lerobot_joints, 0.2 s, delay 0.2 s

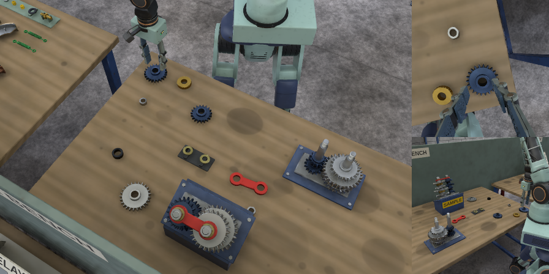R joints 36 33 -41 124 39 36 -78, 164 -367 72, 1 1 -100, -45 -89 -1, 50. Torso joints 380. Base. Camera 1111 -132 1131, -52 -3 -85, -6 100 0
{"j1.pos": 35.5, "j2.pos": 33.4, "j3.pos": -41.0, "j4.pos": 124.3, "j5.pos": 39.3, "j6.pos": 36.2, "j7.pos": -78.2, "grip.pos": 36, "t1.pos": 380.2, "forward.pos": 0.0, "left.pos": 0.0, "turn_left.pos": 0.0}

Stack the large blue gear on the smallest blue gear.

{"j1.pos": 35.9, "j2.pos": 33.7, "j3.pos": -41.0, "j4.pos": 124.2, "j5.pos": 39.6, "j6.pos": 35.7, "j7.pos": -78.1, "grip.pos": 36, "t1.pos": 380.2, "forward.pos": 0.0, "left.pos": 0.1, "turn_left.pos": 0.0}
